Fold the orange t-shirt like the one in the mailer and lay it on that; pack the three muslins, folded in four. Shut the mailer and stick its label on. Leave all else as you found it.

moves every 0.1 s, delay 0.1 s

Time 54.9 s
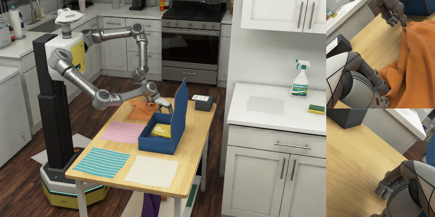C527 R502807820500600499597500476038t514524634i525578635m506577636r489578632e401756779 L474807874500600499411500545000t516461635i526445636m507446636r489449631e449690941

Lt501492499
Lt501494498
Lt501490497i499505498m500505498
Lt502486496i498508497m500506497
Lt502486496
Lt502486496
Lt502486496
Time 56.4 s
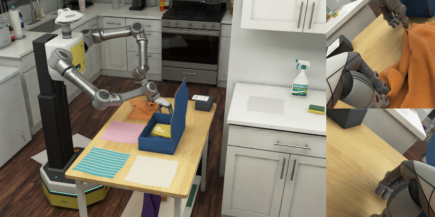C527 R502807820500600499597500476038t514524634i525578635m506577636r489578632e401756779 L476803873500600499410500544000t517460636i526446636m508446637r489449631e448686942

L508483500501498500500t502487496
L509484500501498500500t502487496
L510486500500498500500t502487496
L511488500500498500500t502486496
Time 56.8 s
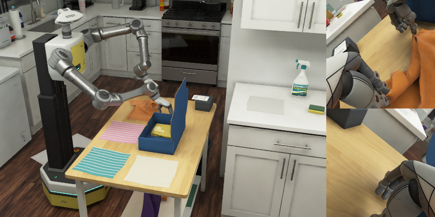C527 R502807820500600500597500476038t514524634i525578635m506577636r489578632e401756779 L480797873500600500409500541000t517460636i526446636m508446637r489449631e447681941

L512489500500497500500t502486496
L514489499500497500500t502487496
L515489499500497500500t502487496e499493491
L516490500500497500500t502487496e499494491
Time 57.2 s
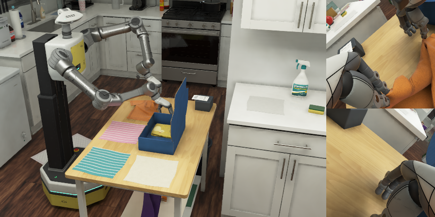C527 R502807820500600499597500476038t514524634i525578635m506577636r489578632e401756779 L486792873500600500407500537000t517460636i526446636m508446637r489449631e447677939

L517491499t502487496e499496493
L518492500500498499500t502487496
L518493499500497499500t502486496
L517494499500497500500t502486496
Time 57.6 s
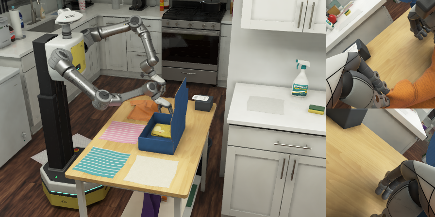C527 R502807820500600499597500476038t514524634i525578635m506577636r489578632e401756778 L494789873500600500406500533000t517460636i526446636m508446637r489449631e446675937

L516496499500497500500t502487496
L516498499t502487496
L516500500500498499500t502487496
L516501500499498499500t502486496
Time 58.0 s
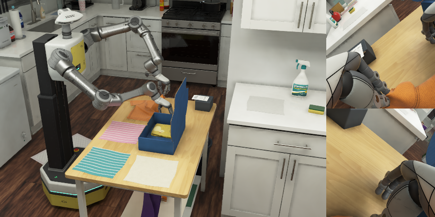C527 R502807820500600499597500476038t514524634i525578635m506577636r489578632e401756778 L502789872500600500405500530000t517460636i526446636m508446637r489449631e447677935

L516502499499498500500t502486496
L516504499500498500500t502487496
L516505499t502487496
L515507499500499499500t502487496
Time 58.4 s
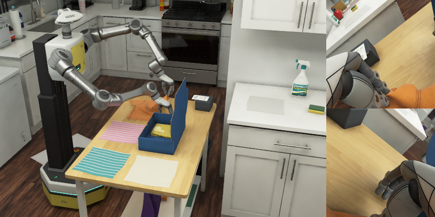C527 R502807820500600499597500476038t514524634i525578635m506577636r489578632e401756778 L508790872500600500404500528000t517460636i526446636m508446637r489449631e448682933

L516507499499498499500t502487496
L515508499t502487496
L513508499500498499500t502486496
L510507500t502486496
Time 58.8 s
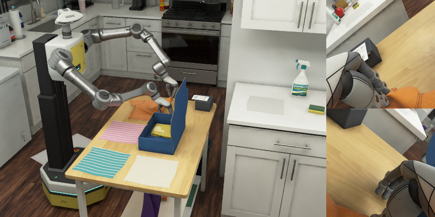C527 R502807820500600499597500476038t514524634i525578635m506577636r489578632e401756778 L516794871500600500403500526000t517460636i526446636m508446637r489449631e449689932

L507505499t502487496
L503502500t502487496
L500500500t502487496
Lt502487496
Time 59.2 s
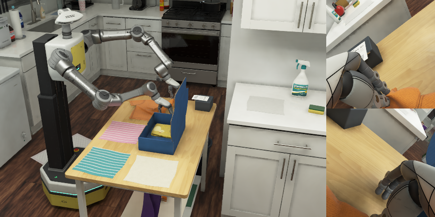C527 R502807820500600499597500476038t514524634i525578635m506577636r489578632e401756778 L519796871500600500403500525000t517460636i526446636m508446637r489449631e450692931

Lt502486496
Lt502486496
Lt502487496
R500499500 L501500500t502487496
R502498500 L504501500t502487496
R504498499 L507503499t502487496
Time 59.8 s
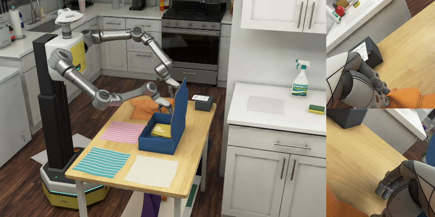C527 R503807820500600500597500476038t514524634i525578635m506577636r489578632e401756779 L520796871500600500403500525000t517460636i526446636m508446637r489449631e450693931

R505498499 L510504498t502487496
R506498499 L511505498t502486496
R506498499 L512505498t502486496
R506498498 L512505498t502487496
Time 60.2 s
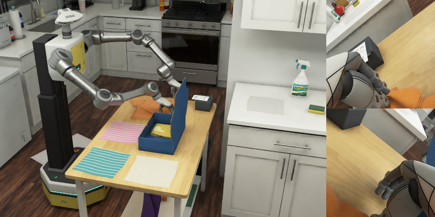C527 R505806819500600499597500476038t514524634i525578635m506577636r489578632e403755780 L524798870500600500403500525000t517460636i526446636m508446637r489449631e450700930

R506498498 L513505499t502487496
R506498498 L513505499t502486496
R506498499 L512506498t502486496
R506498499e507493506 L512505498t502487496
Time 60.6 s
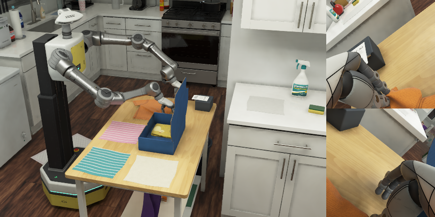C527 R508806818500600500597500476038t514524634i525578635m506577636r489578632e405753782 L531801869500600500403500525000t517460636i526446636m508446637r489449631e450709927

R505498499 L511504498t502487496
R503498499 L508503499t502487496
R502498499 L504502499t502487496
L501500500t502487496
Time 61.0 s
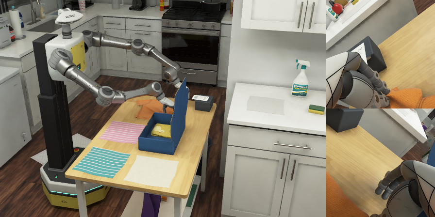C527 R511806818500600499597500476038t514524634i525578635m506577636r489578632e406752783 L536803869500600500403500525000t517460636i526446636m508446637r489449631e449716924

Lt502486496
Lt502486496
L498498500t502487496
Lt502487496
Lt502487496
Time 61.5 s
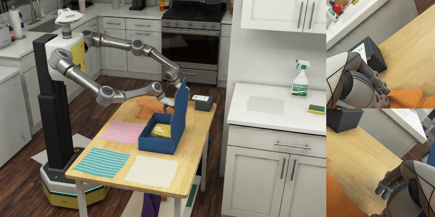C527 R511806818500600499597500476038t514524634i525578635m506577636r489578632e406751783 L536804869501600500403501525000t517460636i526446636m508446637r489449631e449716924

Lt502487496
Lt502487496
R499498501 L496497500t502486496
R499495501 L495494501t502486496
R498492500 L494490501499500499500t502487496
R498490500 L491488501499500498500t502487496
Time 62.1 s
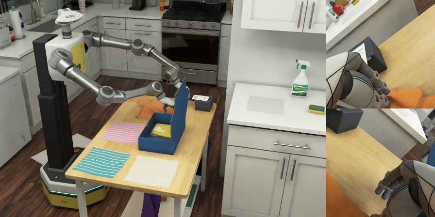C527 R511804818500600500597500476038t514524634i525578635m506577636r489578632e406751783 L535802869501600499403501525000t517460636i526446636m508446637r489449631e449713926

R497489500 L489487501499500497500t502487496
R497489500 L488486502500500497500t502487496
R497489500 L488487501500500497500t502487496
R497489500e502497501 L487488502500500497500t502487496e500479499
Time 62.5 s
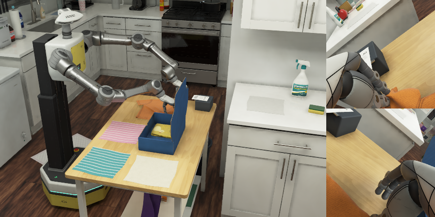C527 R510800818500600500597500476038t514524634i525578635m506577636r489578632e406750781 L532797869506600498403506525000t517460636i526446636m508446637r489449631e450703928

R497490500e503496500 L487489502499500498500t502487496e499480498
R497491501e503495500 L486490502499500498500t502487496e499482497
R497492501 L485492503500500498500t502487496e499486500
R496492501 L485492504500500498500t502487496e499487501
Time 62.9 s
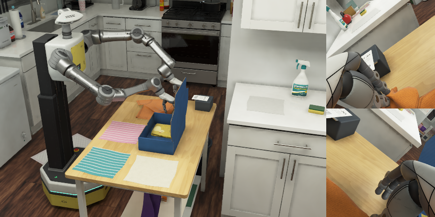C527 R509797818500600499597500476038t514524634i525578635m506577636r489578632e406748780 L527793870510599497404510525000t517460636i526446636m508446637r489449631e450692928

R495492501 L485492504500500498500t502487496e500492505
R495492501 L484493503500500498500t502487496e500494506
R495494501 L483494503500499498500t502487496
R494494501 L483495505500499498500t502487496
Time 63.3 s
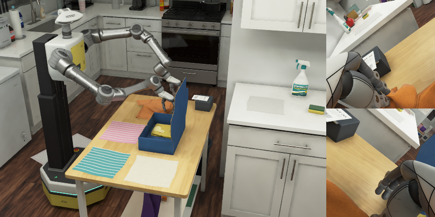C527 R508794819500600499597500476038t514524634i525578635m506577636r489578632e406748778 L521791871513599496404514524000t517460636i526446636m508446637r489449631e449686930

R494494501 L483495504500500498500t502487496
R495494501 L484496504500500498500t502487496
R495495501 L486497504500500498500t502487496
R496497501 L489499503t502487496
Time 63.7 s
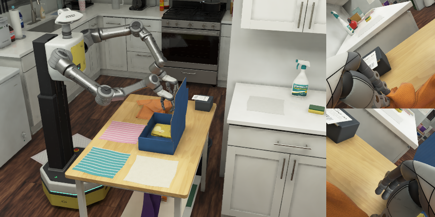C527 R506792819500600499597500476038t514524634i525578635m506577636r489578632e405748777 L515789873517598496405517524000t517460635i526446636m508446637r489449631e448683934

R497498501 L493499502t502487496
Lt502487496
Lt502487496
Lt502487496
Lt502487496
Lt502487496
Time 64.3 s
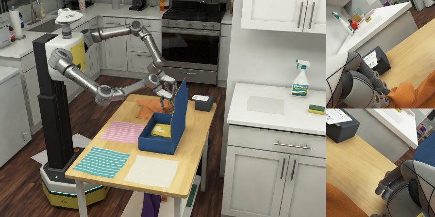C527 R506792819500600499597500476038t514524634i525578635m506577636r489578632e405748777 L514789873517599496404517524000t517460635i526446636m508446637r489449631e448683935

R498499500 L497499500t502487496
R497499500 L495500501500500499500t502487496
R495500501 L492500502t502487496
R493501502 L488501504499500498500t502487496
R491501502 L486502504499500498500t502487496
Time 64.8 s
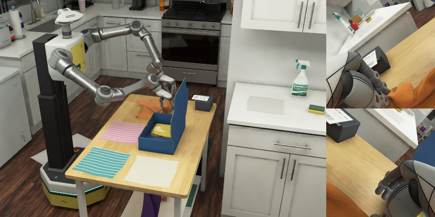C527 R504792819500600500597500476038t514524634i525578635m506577636r489578632e404749776 L511789874518598495405519524000t517460635i526446636m508446637r489449631e448683937

R490502502 L485503504499500497500t502487496
R490503501 L484504503t502487496
R490504501 L484505503500500497500t502487496
R490503502 L485505503500500497500t502487496
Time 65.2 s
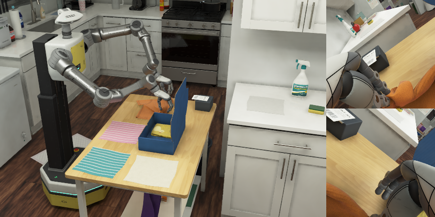C527 R500794820500600499597500476038t514524634i525578635m506577636r489578632e402751775 L506791875522597494406523524000t517460635i526446636m508446637r489449631e448685941

R490504502 L485506504499500498500t502487496
R490504502 L486506503499500498500t502487496
R490505502 L487507503500500498500t502487496e501507500
R491505502500500501500 L487507503500500498500t502487496e501507500
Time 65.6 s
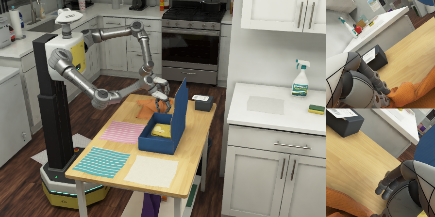C527 R496796821500600499597500476038t514524634i525578635m506577636r489578632e400753773 L500795877525597494406526524000t517460635i526446636m508446637r489449631e448687943

R491506502 L488508502t502487496e501508501
R491506502501500502500 L488509502499500498500t502487496e501510502
R491507502 L488510503t502487496
R492507502 L488510503t502487496
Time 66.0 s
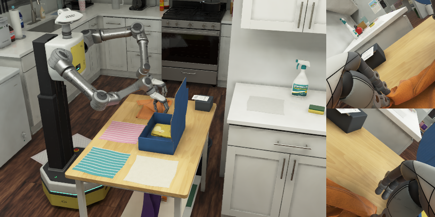C527 R493799822498600500597502476038t514524634i525578635m506577636r489578632e398755773 L495798878527596493407528524000t517460635i526446636m508446637r489449631e449691944

R492507502500500501500 L490511502500500498500t502487496
R491508501500500502500 L490512502t502487496
R492508501501500502500 L490512502t502487496
R493508501 L492510502499500499500t502487496
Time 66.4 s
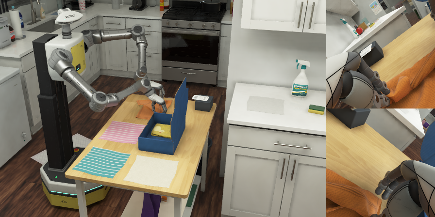C527 R490803822496600501597504476038t514524634i525578635m506577636r489578632e397757773 L492803879529595493407530524000t517460635i526446636m508446637r489449631e449696945

R494506501500500501500 L493509501t502487496
R496504501 L495506501500500499500t502487496
R498501501 Lt502487496
Lt502487496
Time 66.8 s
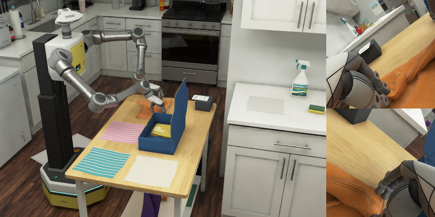C527 R488805823495600501597505476038t514524634i525578635m506577636r489578632e396758773 L490806879530595492408531524000t517460635i526446636m508446637r489449631e449699945

Lt502487496
Lt502487496
Lt502487496
Lt502487496
R499500500501500501500 Lt502487496
R499501501501500503500 Lt502487496
R500502501501500506500 Lt502487496
R501504501502500508500e511491507 Lt502487496
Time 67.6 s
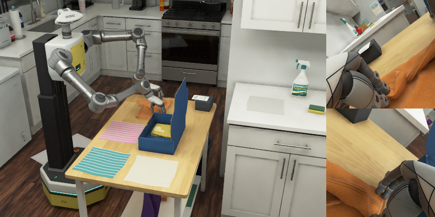C527 R488805823492600502597508476038t514524634i525578635m506577636r489578632e397758774 L490806879530595492408531524000t517460635i526446636m508446637r489449631e449699945

R501504502502500509500 Lt502487496
R500505501502500509500 Lt502487496
R500503501502500507500 Lt502487496
R500502501502500505500 Lt502487496
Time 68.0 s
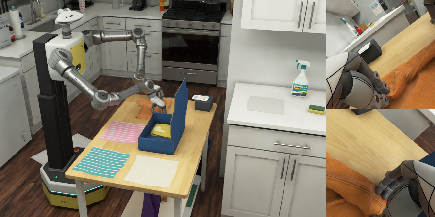C527 R489808823478597505595523477038t514524634i525578635m506577636r489578632e401755777 L490806879530595492408531524000t517460635i526446636m508446637r489449631e449699945

R499501501501500503500 Lt502487496
Lt502487496
Rm500501500 Lt502487496
Lt502487496
